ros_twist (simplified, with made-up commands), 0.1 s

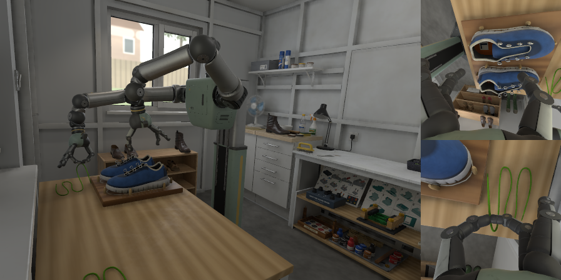R 706 -98 872, -2 40 -91, 97 24 9, 0, tips 0 -9 130, 23 87 141, 0 5 132, -23 89 140. L 486 146 995, -22 -9 -97, 96 -17 -20, 98, tips 0 60 145, 23 -102 129, 0 -56 147, -23 -102 129. Base. Camera 861 1192 1216, -56 -81 -17, -83 56 5

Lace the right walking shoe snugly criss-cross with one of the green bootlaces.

right_twist: {linear: {x: -0.113, y: -0.069, z: 0.143}, angular: {x: 0.34, y: 0.17, z: -0.16}}
right_gripper: {position: 0.000}
right_thumb: {thumb_x: 0.000, thumb_y: 0.010, thumb_z: -0.010}
right_index: {index_x: 0.000, index_y: -0.019, index_z: 0.001}
right_middle: {middle_x: 0.000, middle_y: -0.010, middle_z: -0.010}
right_ring: {ring_x: 0.000, ring_y: 0.015, ring_z: -0.005}
left_twist: {linear: {x: 0.163, y: -0.175, z: -0.128}, angular: {x: -0.36, y: 0.43, z: -0.32}}
left_gripper: {position: 0.083}
left_thumb: {thumb_x: 0.000, thumb_y: -0.019, thumb_z: 0.000}
left_index: {index_x: 0.000, index_y: 0.000, index_z: 0.000}
left_middle: {middle_x: 0.000, middle_y: 0.035, middle_z: 0.000}
left_ring: {ring_x: 0.000, ring_y: 0.000, ring_z: 0.000}
cmd_vel: {linear: {x: 0.000, y: 0.000}, angular: {z: 0.00}}
